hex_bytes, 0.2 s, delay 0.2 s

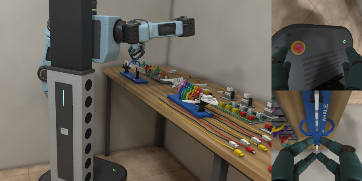R 4 264 1731, -24 81 53, -92 0 -40, 9, tips 18 -12 131, 19 13 131, -19 7 129, -19 -7 129. L -294 828 1530, 53 85 -5, 76 -50 -43, 112, tips 19 66 131, 19 -66 131, -19 -66 131, -19 66 131. Base. Camera 1173, 1 27 96, 100 -5 0

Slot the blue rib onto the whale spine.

81D804835816807801FFF800800800800800800800800800800800800800800800800800800000800800800800800800800800800800800800800800800
